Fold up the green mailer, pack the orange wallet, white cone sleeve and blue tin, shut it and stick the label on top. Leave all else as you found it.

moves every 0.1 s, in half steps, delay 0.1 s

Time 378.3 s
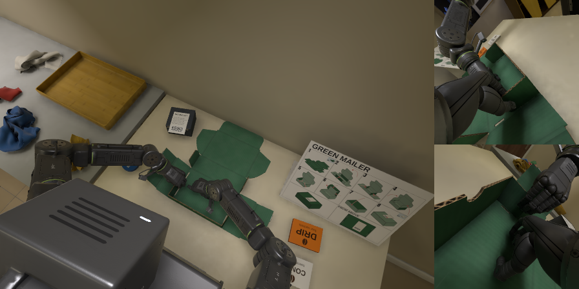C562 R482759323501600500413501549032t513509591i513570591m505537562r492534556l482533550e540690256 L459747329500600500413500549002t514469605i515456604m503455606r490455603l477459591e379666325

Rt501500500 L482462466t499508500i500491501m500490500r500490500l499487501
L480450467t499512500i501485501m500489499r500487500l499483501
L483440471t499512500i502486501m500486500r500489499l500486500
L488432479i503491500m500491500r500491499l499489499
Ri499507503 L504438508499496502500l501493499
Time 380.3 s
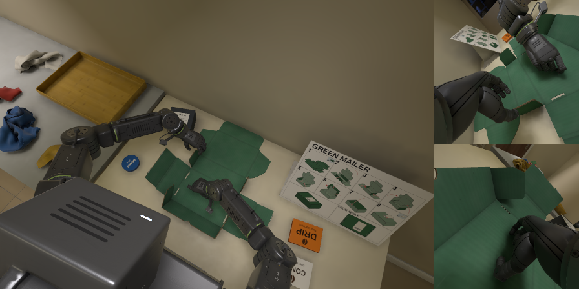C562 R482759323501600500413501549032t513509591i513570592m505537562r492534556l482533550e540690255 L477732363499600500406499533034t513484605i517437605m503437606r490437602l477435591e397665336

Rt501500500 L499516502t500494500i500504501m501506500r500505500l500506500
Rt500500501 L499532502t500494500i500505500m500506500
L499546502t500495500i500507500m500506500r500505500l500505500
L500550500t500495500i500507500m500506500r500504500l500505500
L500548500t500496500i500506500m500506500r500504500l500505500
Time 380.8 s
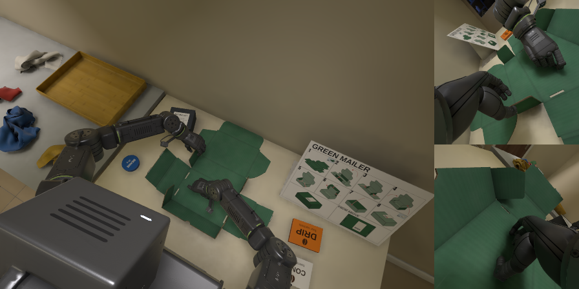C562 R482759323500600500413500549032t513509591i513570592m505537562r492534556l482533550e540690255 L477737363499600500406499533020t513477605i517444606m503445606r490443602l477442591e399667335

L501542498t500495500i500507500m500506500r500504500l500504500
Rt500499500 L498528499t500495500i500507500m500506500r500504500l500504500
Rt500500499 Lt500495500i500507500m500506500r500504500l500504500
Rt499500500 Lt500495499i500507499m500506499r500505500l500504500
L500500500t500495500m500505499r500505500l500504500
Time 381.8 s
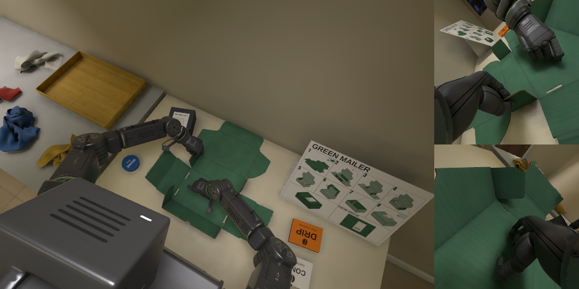C562 R482759323501600500413501549032t513509591i513571591m505537562r492534556l482533550e540690255 L477744363499600501406499533000t512469604i516459604m504456605r489455604l477459592e402671333

L485478465500508500500
L475474449500510500500r501506497
Rt498500500 L469478443498510499500
Ri498504503 L467488438498512499500e454484492
L467496438497512501500
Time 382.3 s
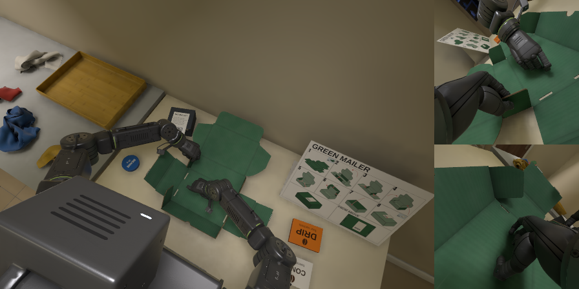C562 R481759323501600500413501549032t513509591i514571591m505537562r492534556l482533550e540690255 L473741356500600502408499539000t511468604i517458605m504457604r490456602l477460591e395669332

Rt497499500 L467510438497512501500t507473486i500515493r500503499
L469520438497512501500
Ri497504503 L469532443497512501500
Ri497503502 L471540450495510502500i500517492m500505498l503501500
L480530467
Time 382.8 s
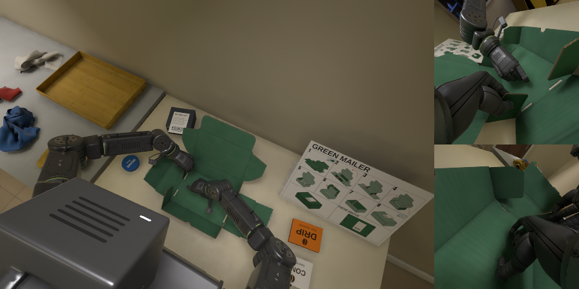C562 R481759323500600500413500549032t511509591i513571592m505537562r492534556l482533550e540690255 L467742345500600502411499546000t511467604i516457605m504457604r489458601l476459592e387667330

L490520481497504501500
Rt500499500 L496510492497502501500
Li499518491l499502499
Rt500499500i498502503 L498504495
R507510498t500499500
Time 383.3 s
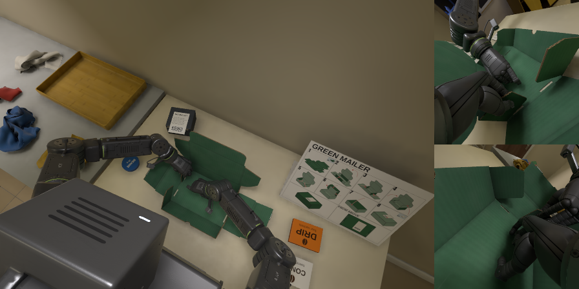C562 R481759323501600500413501548032t511509591i513571591m505537562r492534556l482533550e540690255 L465746341500600501413500549000t512467604i517457606m504457604r489458601l477460592e386669328

R510492495499500497500t501499500
R512466489
R512432485500498500500e543482492
R511404481t501500500i500498499e555474489
R517396470502498505500i501497497
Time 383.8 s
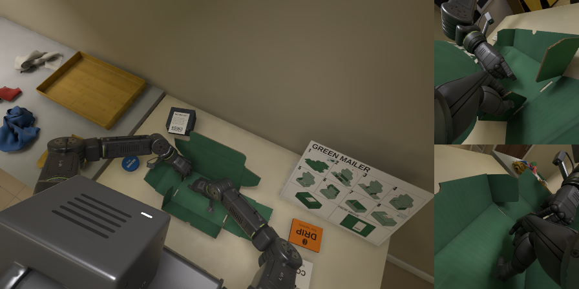C562 R483751322501600500412501548034t512508591i512573594m505537562r492534556l482533550e544689254 L465746341500600501413500549000t513467604i517457606m504457604r489458601l477460591e386668328

R525396460505498510500 Lt506474487m499504499
R536406445509500518500
R547416434511502523500
R554426426514502526500
R554434426513502528500 Li499519490l498501500
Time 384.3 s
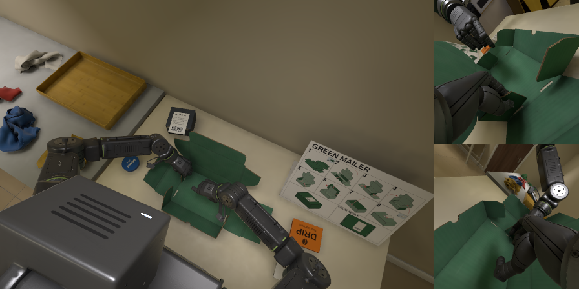C562 R489731312491599506413489548033t513508591i513570591m505537562r492534556l482533550e558683244 L465746341500600501413500549000t513466604i517456606m503457605r489458601l477460591e386668328

R546444436511502523500
R534456451508502520500
R519474471 L499504497
R509488486
R502496494501500503500
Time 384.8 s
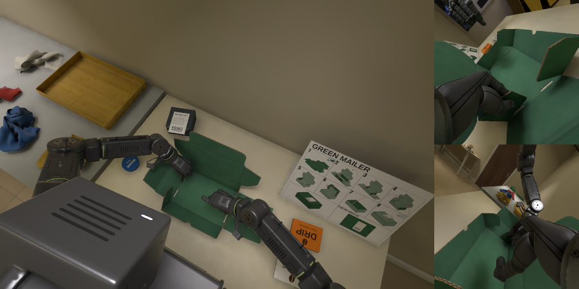C562 R497721301477596513416473548033t513508591i513570591m505537562r492534556l482533550e570677227 L465746341500600501413500549000t513466604i518456606m503457605r489458601l477460592e386668328

hold
Lt504476487l499502499
hold
Rt511506503i500505502m500500505r500500501
Rt533522502i502523504m499509527r500500514l500500504
Rt544541492i504537499m498545543r497522540l497507525
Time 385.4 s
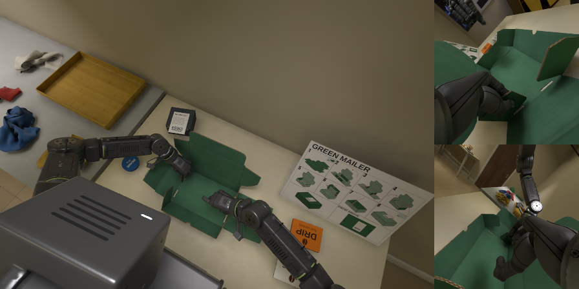C562 R497720301476596514417472548032t515509592i513571592m505536563r492534556l482533550e570676226 L465746341500600501413500549000t514466603i518456606m503457605r489458601l477460591e386668328

Rt535554478i506540489m498582524r494566538l489537537
Rt508556471i507526487m500581494r494582513l484562521
Rt491541476i506512491r497564486l485559498
Ri504504495l496536484
Rt490507498i502502498m500505495r500509491l500511492 Lt503476488i498520489
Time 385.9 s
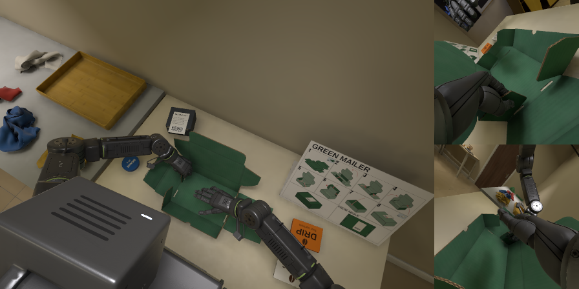C562 R497720301476596514417472548030t559579566i521619583m504624591r485612591l466589583e570676226 L465746341500600501413500549000t514466603i518456606m503457605r489458601l477460591e386668328

R501504496t493503500r500504496l501505495
R512522485504500508500l501503497
R523546472507500515500
R539574456513502524500l500501499
R548592449516502527500l500500499
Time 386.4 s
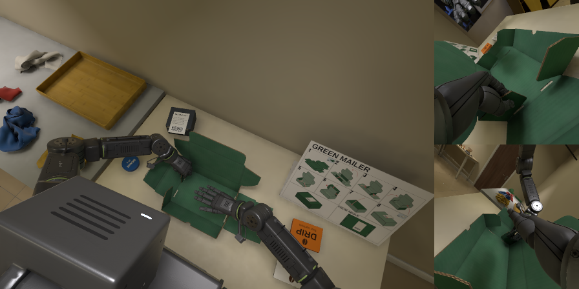C562 R499724299472595515418468547025t547587563i523621581m504629585r485622581l467603572e571676223 L465746341500600501413500549000t513467603i518457605m503457605r489458601l477460591e386668328

R549594450518504527500
R543586456517504523500
R528570469511504517500
R514556486
R506544500l500500501
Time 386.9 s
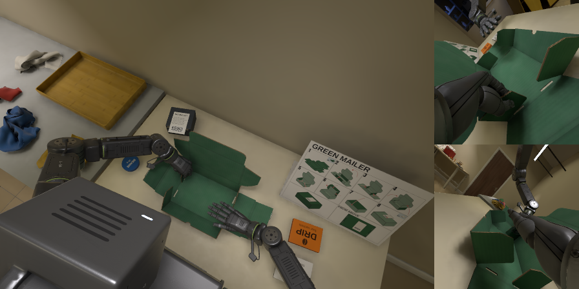C562 R507741291456586525426450544025t547587563i523621581m504629586r485622582l467603571e564682208 L465746341500600501413500549000t513467603i518457605m503457605r489458601l477460591e386668328

R507536511
R509522522
R513510530503500499500
R515504535l500500499
R517506538l500500499 Lt503477489
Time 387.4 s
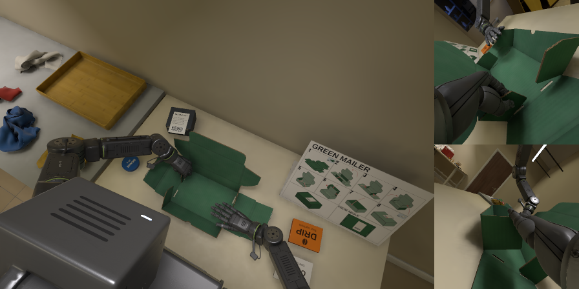C562 R510749293454585527427447544025t547587562i523621581m504629586r485622582l467603572e559686211 L465746341500600501413500549000t513467603i518457605m503457605r489458601l477460591e386668328

R516508539498500499500t499500501
R514512539
R512514538496500501500t499499502
R511518536495500502500l500500501
R504520531490500505500t500499502
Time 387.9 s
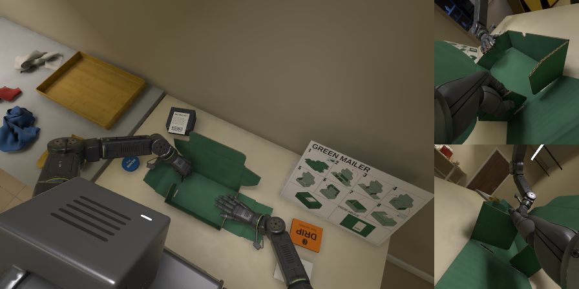C562 R513751301454585526428447544024t546588562i523621581m504629586r485622582l467603571e558688219 L465746341500600501413500549000t513467604i518457605m503457605r489458601l477460591e386668328

R498522525485500505500t500499502
R497516514488500504500
Rl500498501
Rt501499501l499498502
Rl499499500
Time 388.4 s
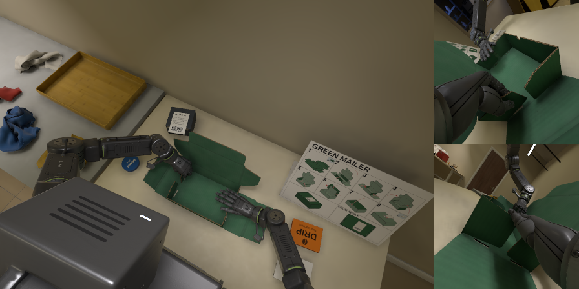C562 R513753306451585520429448548025t545588563i523621581m504629586r485622582l467604571e555690226 L465746341500600501413500549000t513467604i518457605m503457605r489458601l477460591e386669328

R498506499
Rt502499501l498500500 Li498521489m501503499r500500501
Rl498499501
hold
Rt502499501l499499501 Lt502477489r501502499
Lt501487495i499512495m500502499r500501499l500501500
Rt502499501 L499502497t500499500i500501500m500501500r499500500l500501500
Rt500499501l499499502 Lt500501500i500499500m500499500r500499500l500499500
Rt502499501 Lt500501500i501499500m500498500r500498500
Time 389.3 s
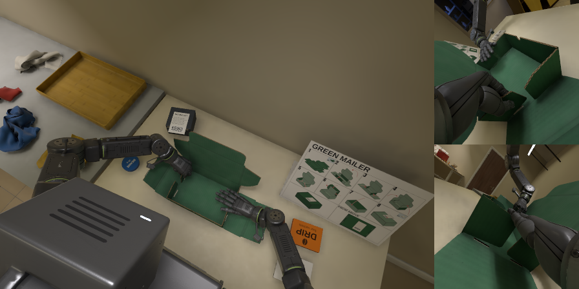C562 R513754306451585520429448548025t547587562i523621581m504629586r485622582l466604570e555690227 L465746341500600501413500549000t513468604i517456606m503457605r489458602l477460592e386669328

Rl500498502 L501492498t500501499i500496500m500497500r500497500l499497500
Rl500499501 L501468498t500502500i500497500m500497500r500496500l499496500
Rt501499501 L500448500t500508500i500491499m500490500r500490500l499489501
Rt499499501l500498502 L500436500t500513501i500486500m500489500r500486500l500484500
L492432499t500517501i500483500m500486500r500484500l500479500
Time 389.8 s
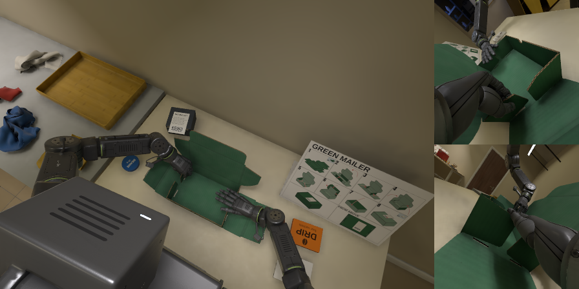C562 R513753306451585520429448548025t548587562i523621581m504629586r485622582l466604570e555690227 L465742340500600500413500549008t513472604i517451606m503452605r489452602l476454592e384667329

L475432500497498497500t500518500i500483500m500485500r500483500l500482501
Rt502499501l499498502 L449432501494498492500t500514500i500486500m500483500r501488501l501485500
Rt504498501l499498503 L419430501493496485500t500508500r500489500
L394436505490494481500t500503500
Rt502499501l500499502 L380450515488494479500l501498500
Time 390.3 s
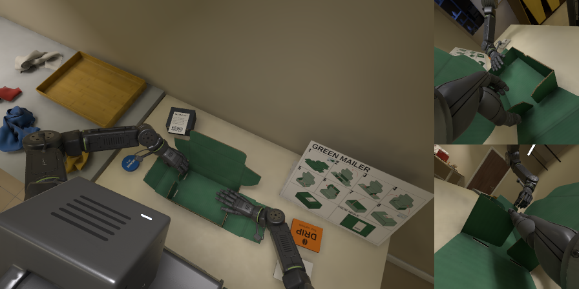C562 R513753306451585520429448548025t547587562i523621581m504629586r485622582l466603572e555690227 L457727341504600499412504548054t512494605i517427606m503428605r490430603l477428592e374657327

Rt502499502l500499501 L373470530486496478500r500499500
L372492544486498478500l500498500
Rt498500502 L380516551487498476500
L394542550488500475500e501516496
Rt499500501e502498507 L419568537488500475500
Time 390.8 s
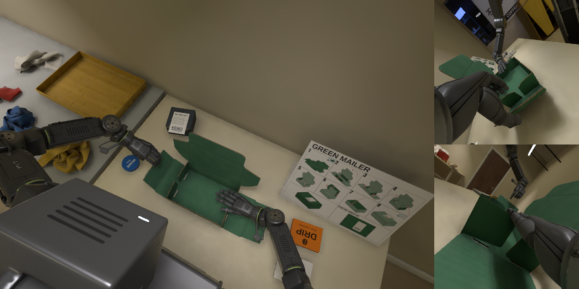C562 R513753306451585520429448548026t548587563i523621581m504629586r485622582l467602573e555690227 L431721347521597490413523544056t512495605i517426606m503426605r489426602l477426592e361645319

Rt499500501 L459590520489500477500
L503586497491500484500
Rl499500499 L542552477494500492500
Rt499500501 L566514464
Rt501499500l498500499 L576486459
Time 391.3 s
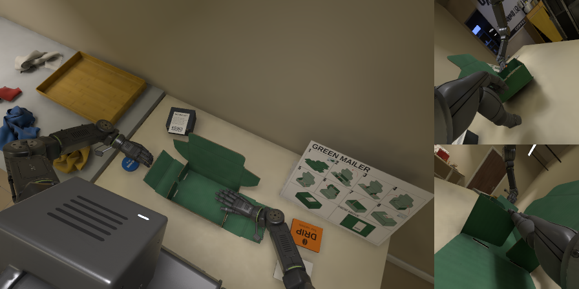C562 R513753306451585521429448548025t546587563i523621581m504629586r485622582l467602573e556689227 L424736350536592482418540542056t512495605i517426606m503426605r489426602l477426592e367657320

Rl498500499 L576474459
Rl498500498 L573468460
Rt501499501l499500498 L571466461
Rt503499501l499501497 L568466464502500501500
Rl498501496 L565470466e503492510
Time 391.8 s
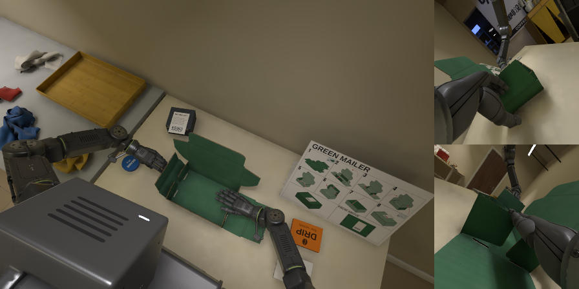C562 R513753306451585520429448548025t545588562i523621581m504629586r485622582l467603572e556689227 L440731341535592482418540542056t512495605i517426606m503427605r489426602l477426592e366656320

Rt501499501l498502496 L564478467
Rt501499501l498502495 L564488467500500500500
Rl499501496 L565500466501500503500
Rl499502496 L561516466504500506500i500499499
Rl499501496 L555532470507500511500
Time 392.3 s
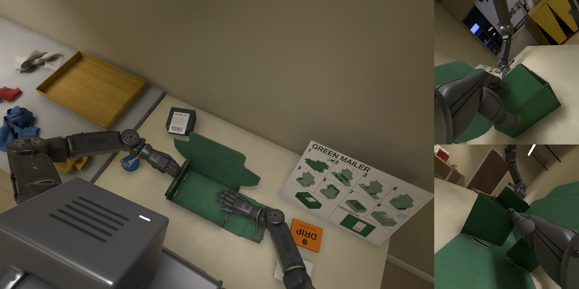C562 R513753306451585520429448548025t547587562i523621581m504629586r485622582l466605569e556689227 L454728335534592483418538542056t512495605i517427606m503426605r489426602l477426592e368657322

Rl499501496 L545542473509500518500
Rl499502495 L535546478511500523500i501498500
Rl499501495 L524538485512500521500
Rl499501496 L513524492
Rl500501496 Lm500498500
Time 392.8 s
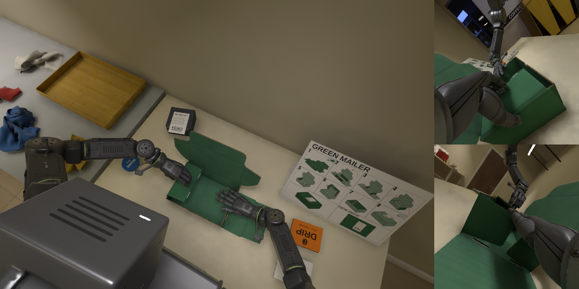C562 R513753306451585520429448548025t547587562i523621581m504629586r485622582l465608564e556689227 L463736330522597489414525544056t512495605i518426605m503428605r489426602l477426592e375662325

Rt501499502l500499500 Li499501500
Rl501498502 Lm500498501
Rl501497504
Rt500499502l501498504
Rl501498504 L501504498502500505500t500495500i500506500m500505500r500505500l500503500
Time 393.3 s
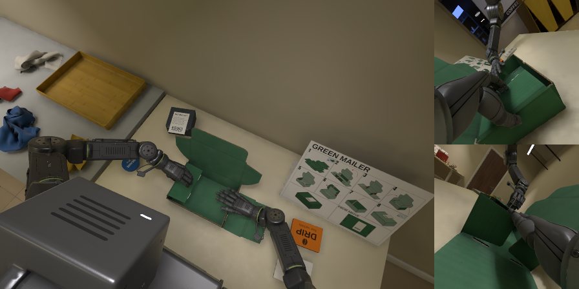C562 R513754307451585519430448549025t546588563i523621581m504629586r485622582l465606564e556690227 L464737330520597490413522544056t512495605i517427605m503426605r489426602l477426592e376663326

Rt501498501l501498504 L501510498506500513500t500490500i500511500m500511500r500510500l500509500
Rt502498501l501498504 L501518498509500518500t500489500i500512500m500512500r500512500l499509499e516492516
Rt502498501l501498504 L498524499510500519500t500502500i500512500m500512500r500512500
Rt502499501 L498526499509500516500i500511500m500513500r500511500l499506499
Rt503499501l500498503 L496526501507500515500t501495499i500501499m500501499r500503500l500503500
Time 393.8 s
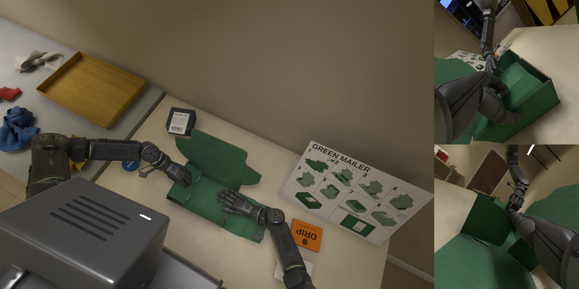C562 R513753307451585519430448548025t545587563i523621581m504629586r485622582l466605568e556689227 L464740330512599494412513545041t512491605i517438605m503435606r489439602l477436592e378662328

Rl500498503 L496520501507500515500t501491499i500499499
Rl500498503 L495518502508500513500t501488499i500500499m500499499r500499500l500503500
Rt502499501l500498503 L495516502507500511500t500493500i500504500r500503500l500504500
Rl500498503 L495516502502500505500
Rt503498501l500498503 L493514502500500500500t500496500i500504500m500502500r500503500l500503500
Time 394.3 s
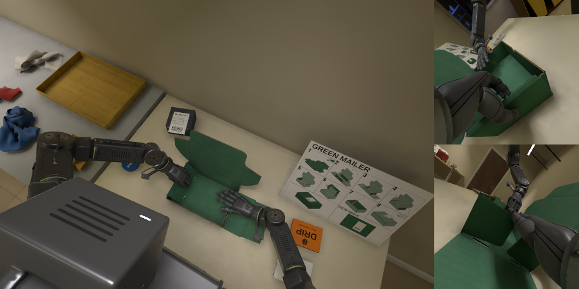C562 R513753306451585520429448548025t548587563i523621581m504629586r485622582l467604571e556689227 L462745331501600500411501545030t513484604i517444604m503440605r489444602l477442592e381662329

Rl500497504 L493514502499500497500t500495500i500504500m500503500r500503500l500503500
Rt502499501 L490514503499500496500t500495499i500505499r500501500l500503500
Rl499498503 L490516503498500495500m500502500r500502499
Rt501499500 L490518503
Rt502499500 L490518503t500496500
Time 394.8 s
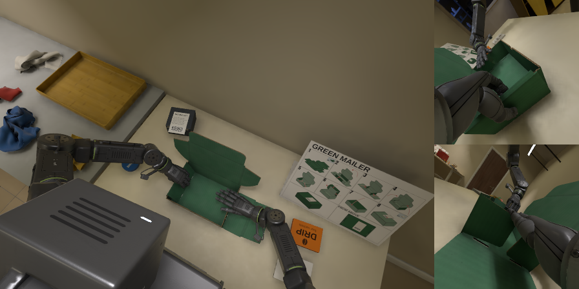C562 R514753306451585520429448548025t547587563i523621581m504629586r485622582l467603572e556689227 L461747331504600499411504546023t513480604i517445604m503443605r489446602l477446592e381663328

Rt502499500l499496504 L490520503497500497500t500495499i500506499
Rt501499500 L490528505494500492500t500494499i500507499m500501500r500501500
Rl499499501 L488534504493500489500t501492499i500505500m500502500r501500500
Rt503499500l499501499 L488536504495498490500t501492498i500506499
Rt505498500l499501499 L487534506496498492500t501491498i500508498
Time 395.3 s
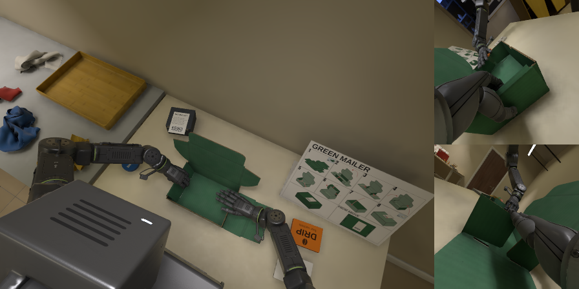C562 R514753306451585521429448548025t545587562i523621581m504629586r485622582l467602573e556689227 L461749331510599496412511546023t513479604i517443605m503443605r490444602l477446592e381666327

L488536504496498494500t501490497m500504499r500501500l500501500
Rl500497503 L488536504497500497500t501489497i500510498l500501500
Rt504498501 Lt501488497i500511498
Rt505498501 Lt501487497i499512497m501506499
Rt504498501l499500499
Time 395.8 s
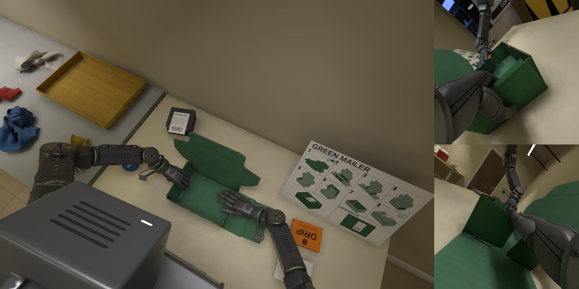C562 R514753306451585520430448548026t548587562i523621581m504629586r485622582l467602573e556689227 L461751331515599494412516545023t513477603i518441605m503441605r490441602l477444592e381668325

Rt501499501 Lt501486496i499514497
Rt498500502 Lt502485496m500507499
Rt500499502l500499501 Lt502484495i500515496
Rt499499502l500499501 Lt502483495i500516496m500508498
Rt498499502 L490522503t502482494
L490520503t502481493i499517495r500504499
